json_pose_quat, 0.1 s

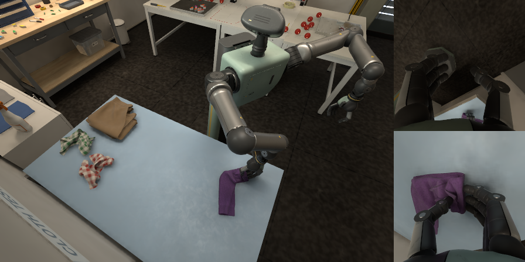R 394 -197 828, -9 -28 -96, 31 91 -29, 23, tips 0 -21 145, 23 17 146, 0 19 147, -23 19 147. L 406 421 994, 0 0 -100, 97 -23 0, 43, tips 0 31 145, 23 -30 146, 0 -30 147, -23 -30 147. Base. Camera 649 -659 1824, -53 29 -80, 48 88 0
{"right": {"position": [0.394, -0.197, 0.828], "rotation": [0.022, -0.161, -0.976, 0.146], "gripper": 0.023, "thumb": [0.000, -0.021, 0.145], "index": [0.023, 0.017, 0.146], "middle": [0.000, 0.019, 0.147], "ring": [-0.023, 0.019, 0.147]}, "left": {"position": [0.406, 0.421, 0.994], "rotation": [0.001, 0.784, 0.621, 0.001], "gripper": 0.043, "thumb": [0.000, 0.031, 0.145], "index": [0.023, -0.030, 0.146], "middle": [0.000, -0.030, 0.147], "ring": [-0.023, -0.030, 0.147]}, "base": [0.000, 0.000, 0.000]}

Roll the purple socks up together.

{"right": {"position": [0.393, -0.199, 0.829], "rotation": [0.020, -0.162, -0.976, 0.144], "gripper": 0.046, "thumb": [0.000, -0.032, 0.145], "index": [0.023, 0.030, 0.146], "middle": [0.000, 0.031, 0.146], "ring": [-0.023, 0.030, 0.146]}, "left": {"gripper": 0.044, "middle": [0.000, -0.030, 0.146], "ring": [-0.023, -0.029, 0.146]}}
